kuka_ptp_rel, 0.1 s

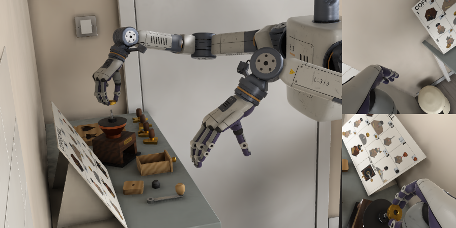R joints 74 54 -59 77 85 -69 -14, 661 -338 217, 0 0 -100, 84 53 0, 27, tips 15 24 124, 24 65 126, 6 66 125, -10 43 56, -22 42 50. L joints 72 82 -55 117 75 -76 35, 501 382 271, 0 0 -100, -100 0 0, 96, tips 15 12 123, 21 -106 124, 4 -106 125, -13 -107 122, -28 -104 102. Torso joints 681. Camera 842 1465 747, -20 -93 -31, -97 23 -6

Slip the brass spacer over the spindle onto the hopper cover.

R: PTP_REL {A1 -0.43, A2 0.06, A3 -0.02, A4 0.10, A5 -0.08, A6 0.42, A7 -0.06}
R: GRIP(11.8)
